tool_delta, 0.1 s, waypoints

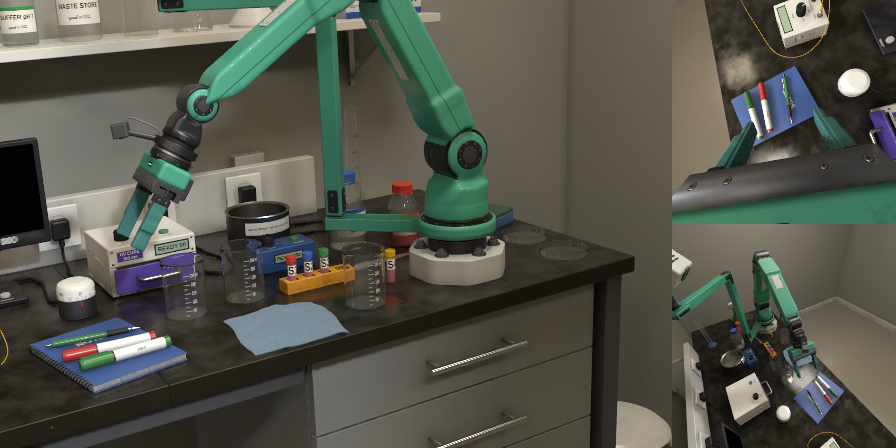R -325 377 1329, -49 84 -24, -44 0 90, 80. Camera 1445, -1 27 96, 100 5 0

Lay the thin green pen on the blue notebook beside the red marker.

R483500479500509500500
